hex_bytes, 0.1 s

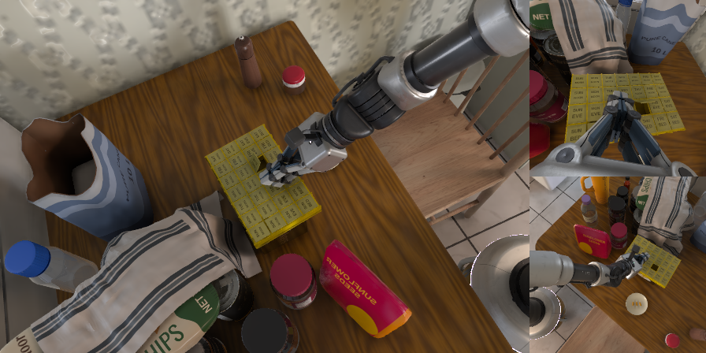R -76 662 318, -71 69 -14, -20 0 98, 0. Camera 858, -13 89 43, 99 14 0

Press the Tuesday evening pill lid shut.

8AA89782B7F981880BFF3
